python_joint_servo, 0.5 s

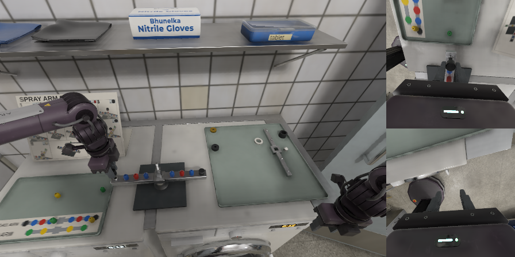R joints 102 81 -123 115 -69 -7 -60, 369 -370 80, 0 0 -100, 4 -100 0, 46. L joints 100 63 -113 101 -75 2 47, 464 344 123, 0 0 -100, 98 18 0, 23. Torso joints 811. Base. Camera 142 14 677, 72 8 -69, 11 -99 0
right.servo_j([1.774, 1.409, -2.142, 2.008, -1.210, -0.128, -1.049])
right.gripper.move(0.046)
left.servo_j([1.747, 1.108, -1.970, 1.757, -1.317, 0.026, 0.817])
left.gripper.move(0.023)
torso.move(0.811)
base.move(0.000, 0.000, 0.000)

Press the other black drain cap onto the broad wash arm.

left.servo_j([1.686, 1.093, -1.983, 1.728, -1.254, -0.002, 0.802])
left.gripper.move(0.000)
